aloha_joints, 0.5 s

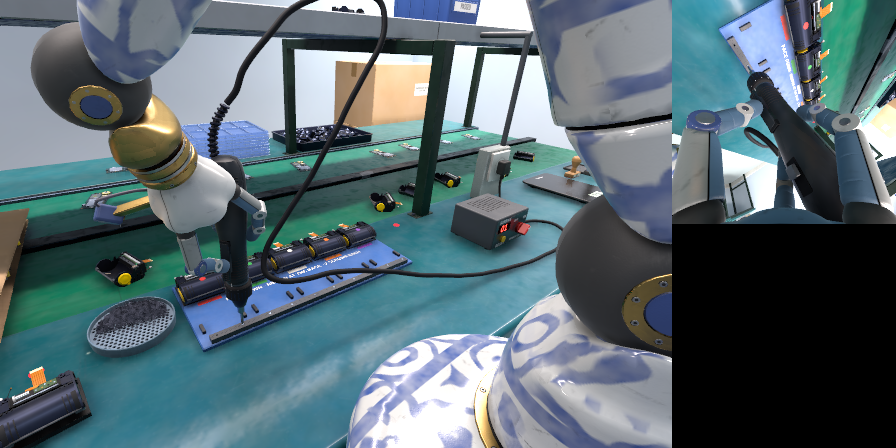R joints -22 21 18 117 -49 59 126, 452 122 164, 30 -47 -83, 48 -68 56, 40, tips 0 -36 146, 20 13 146, -20 13 146. Torso joints 478. Base. Camera 41 283 399, 69 -57 -44, -63 -78 3
[-0.375, 0.366, 0.320, 2.034, -0.847, 1.038, 2.196, 0.28, 0.000, -0.036, 0.146, 0.020, 0.013, 0.146, -0.020, 0.013, 0.146, 0.478, 0.000, 0.000, 0.000]

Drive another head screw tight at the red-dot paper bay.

[-0.315, 0.383, 0.351, 1.909, -0.832, 1.122, 2.091, 0.18, 0.000, -0.034, 0.146, 0.006, 0.008, 0.140, -0.005, 0.008, 0.139, 0.479, 0.000, 0.000, 0.000]
